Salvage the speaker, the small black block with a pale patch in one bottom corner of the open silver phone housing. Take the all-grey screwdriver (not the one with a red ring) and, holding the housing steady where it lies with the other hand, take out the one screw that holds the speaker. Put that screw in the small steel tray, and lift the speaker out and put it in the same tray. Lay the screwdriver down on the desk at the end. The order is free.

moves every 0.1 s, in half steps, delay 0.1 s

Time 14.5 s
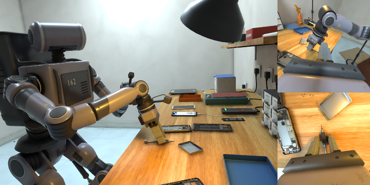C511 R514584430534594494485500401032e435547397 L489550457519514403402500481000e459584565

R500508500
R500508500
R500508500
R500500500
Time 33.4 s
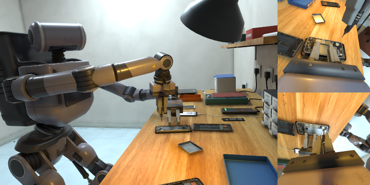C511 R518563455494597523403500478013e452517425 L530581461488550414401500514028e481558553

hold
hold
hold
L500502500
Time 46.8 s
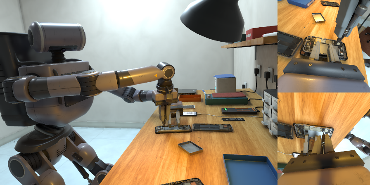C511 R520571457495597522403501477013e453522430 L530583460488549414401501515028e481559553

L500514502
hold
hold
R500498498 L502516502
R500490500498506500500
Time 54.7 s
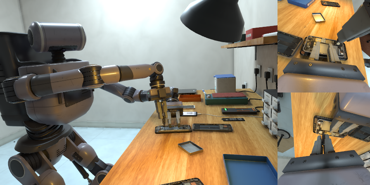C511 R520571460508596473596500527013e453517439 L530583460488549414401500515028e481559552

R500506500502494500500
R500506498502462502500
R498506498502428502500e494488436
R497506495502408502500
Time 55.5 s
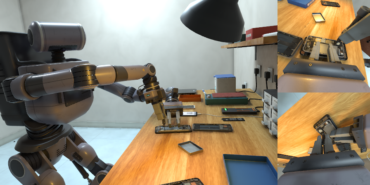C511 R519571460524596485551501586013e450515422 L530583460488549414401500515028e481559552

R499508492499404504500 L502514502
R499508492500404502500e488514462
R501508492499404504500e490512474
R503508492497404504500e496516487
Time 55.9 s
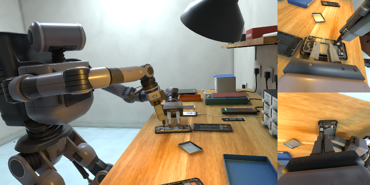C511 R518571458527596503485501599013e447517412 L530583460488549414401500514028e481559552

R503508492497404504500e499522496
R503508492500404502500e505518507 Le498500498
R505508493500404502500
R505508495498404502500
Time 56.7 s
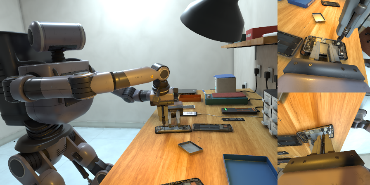C511 R520571457502596526400501507013e450522420 L530583461488549414401500514028e481559552

R502494498
R500492498498514500500
R498492498498552498500e486494435
R496498499500578498500e481498420
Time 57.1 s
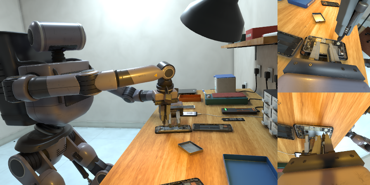C511 R520570457496597524401500485013e452521427 L530583460488549414401500514028e481559552

R494500499502594498500
R495500503502604498500e481490444
R495502505500606498500
R495500507500606498500
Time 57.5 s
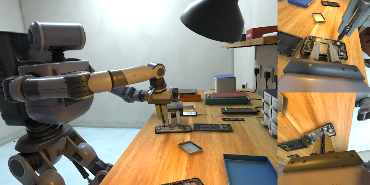C511 R519570457513597522412501547013e448520412 L530583460488549414401500514028e481559552

R497500504502608498500
R499500506502608498500e504474513
R499502508500606498500
R501500508500608498500
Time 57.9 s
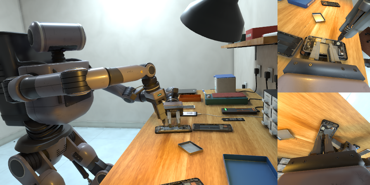C511 R518570458526596507469501595013e447516411 L530583460488549414401500514028e481559552

R501500506500608498500
R503500505500608498500e519490560
R505502505500608498500
R507502505500608498500
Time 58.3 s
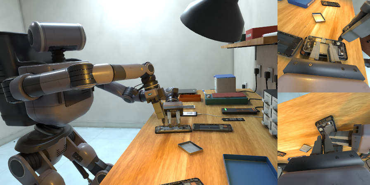C511 R518570459524596487544502590013e450513420 L530583460488549414401500514028e481559552

R505504505500606498500
R506504503500596498500
R504502501500560498500
R502500500
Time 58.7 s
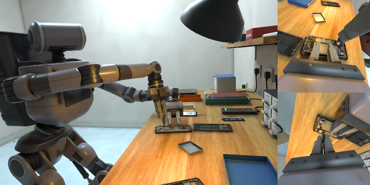C511 R520570460509596474593501536013e453516437 L530583460488549414401500514028e481559552

hold
R502500500500500500500
R502500500
hold
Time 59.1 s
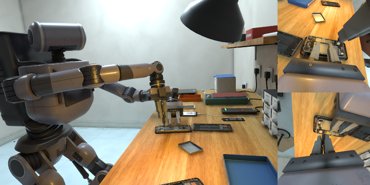C511 R520570460508596473596500527013e453516439 L530583460488549414401500514028e481559552

hold
hold
R500504500498500500500
R500508498
R500510500498500500500
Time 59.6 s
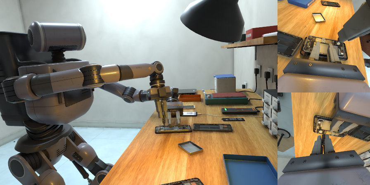C511 R520570460508596472596500527013e453516439 L530583460488549414401500514028e481559552

R500510500
hold
R500504500500494500500e499492494
R500506498502466502500
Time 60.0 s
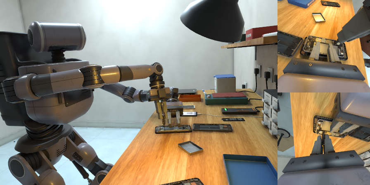C511 R520571460508596472596500527013e453517439 L530583460488549414401500514028e481559552

R498506498502436502500
R496506497502418502500
R496506497500414502500
R496506497500414502500e486494437
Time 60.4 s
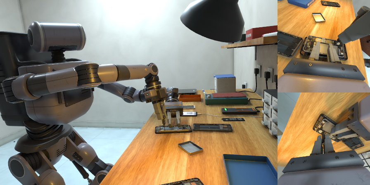C511 R519571460519596478575500567013e452515429 L530583461488549414401500514028e481559552

R499506496501414504500
R499506494501412504500
R499506496499414504500e483506453
R499506494500414502500
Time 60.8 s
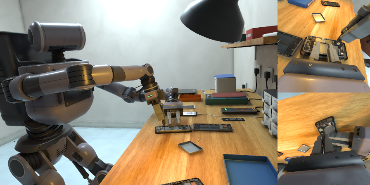C511 R518571459528596493523501597013e449514417 L530583460488549414401500514028e481559552

R501506494499414504500
R501506494499414504500
R501506494499414504500
R503506494499414504500e497514493
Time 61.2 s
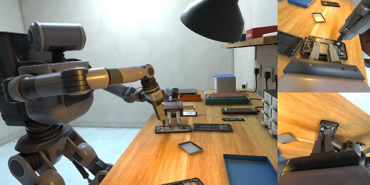C511 R518571458526596509463501593013e447517410 L530583460488549414401500514028e481559552

R503506494499414504500
R503506494498414502500
R503506494500414502500
R503508494500414502500
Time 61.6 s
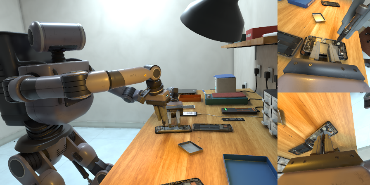C511 R519571457516596522417501555013e447520410 L530583461488549414401500514028e481559552

R503506496498414502500
R505506497498414502500
R504506499497418504500
R502498500498448502500
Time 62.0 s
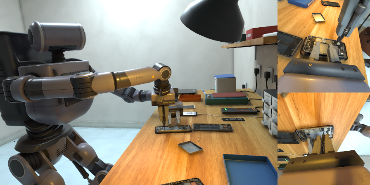C511 R520571457500596527400501497013e450522420 L530583460488549414401500514028e481559552

R500490500498484502500
R498488498500528500500e492492464
R498492500500562498500e485490431
R494498497500584498500
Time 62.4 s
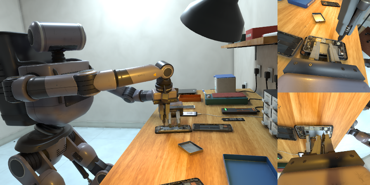C511 R520569457500597526400501497013e452521425 L530583461488549414401500514028e481559552

R496500501500594498500
R495500503500602498500
R495502503502606498500e485480467
R497500504502608498500
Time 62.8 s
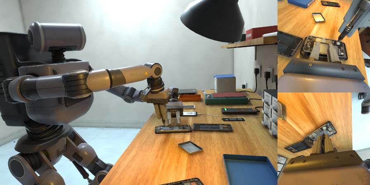C511 R519569457517596520420502560013e447519411 L530583460488549414401500514028e481559552

R497500504502608498500
R499500508500608498500
R501502508500606498500e513478534
R503500507500606498500e517478547
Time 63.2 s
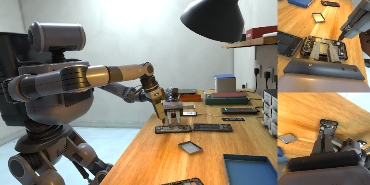C511 R518569458528596503484502599013e447515411 L530583460488549414401500514028e481559552

R503500505500608498500
R503500505500608498500
R503502505500606498500
R505502505500606498500e514504577
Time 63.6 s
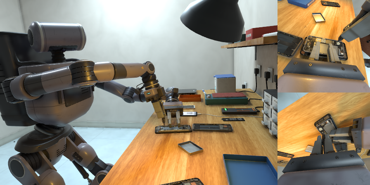C511 R519569460523596483557501582013e450512422 L530583460488549414401500514028e481559552

R506502503500606498500
R506498503500586498500
R502502502500548498500
R502502500
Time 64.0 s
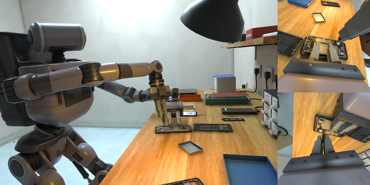C511 R520569460508596472596500529013e453514438 L530583460488549414401500514028e481559552

hold
hold
R500506498
R500512498
R502514500498500500500
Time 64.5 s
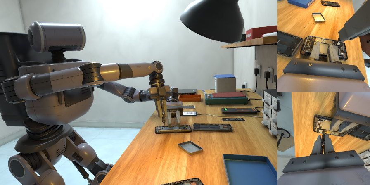C511 R520570460508596472596500527013e453515439 L530583460488549414401500514028e481559552

R502512500
R502508500
R500506500500494500500
R500506500502466502500
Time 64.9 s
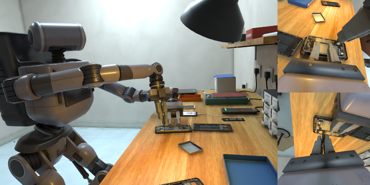C511 R520571460508595471596500527013e453516440 L530583461488549414401500514028e481559552

R498506498502434502500e495484441
R496506497502416502500
R496506497502414502500
R498506498499414504500
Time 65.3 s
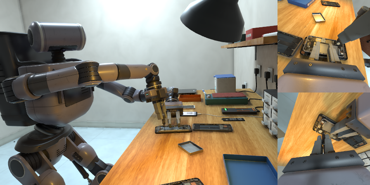C511 R519571460518595476579500561013e452513430 L530583461488549414401500514028e481559552

R499506496499414504500
R497506493502414502500e487504445
R499506494502414502500
R499506494499412504500
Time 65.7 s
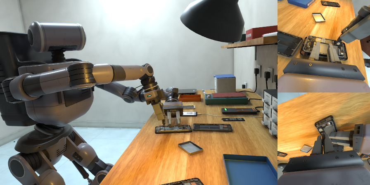C511 R518571459528596490530501595013e449513417 L530583460488549414401500514028e481559552

R501508494499412504500e489514468
R501508494499414504500e492514476
R501508494499414504500e493518483
R501508494498412502500e499522492
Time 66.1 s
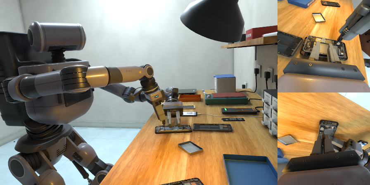C511 R518571458528596508470501595013e446515410 L530583461488549414401500514028e481559552

R503508492500412502500e502522500
R503508494499414504500e506518513
R505508495497414504500
R505508495498414502500
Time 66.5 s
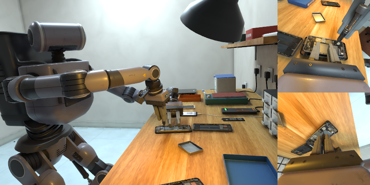C511 R519571457518596522420501560013e447519410 L530583461488549414401500514028e481559552

R505508497498414502500
R504508499498418502500
R504508499498424502500
R502502498500446502500
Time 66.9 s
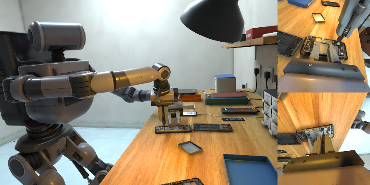C511 R520571457502596527400501504013e451521420 L530583460488549414401500514028e481559552

R500494498
R498490498498516500500
R498490500498552498500
R498496500500574498500e480492424
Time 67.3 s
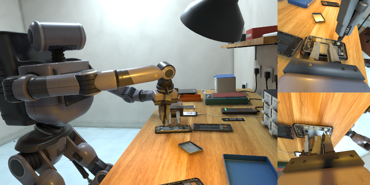C511 R520570457496596526401500485013e452521427 L530583460488549414401500514028e481559552

R496500501502590498500
R496500501500600498500
R495498503500606498500
R497500504502606498500e489478478
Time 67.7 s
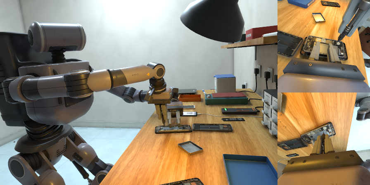C511 R519569457514596523411502545013e447519412 L530583460488549414401500514028e481560552

R497500506502606498500
R499502504502608500500
R501500508500608500500e507472530
R501500506500608498500
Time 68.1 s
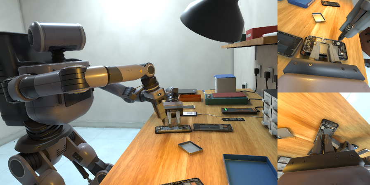C511 R518569458527596508466501594013e446515410 L530583460488549414401500514028e481559552

R501500506501608496500
R501502504500608498500
R503502505500606498500e519498568
R505502505500608498500
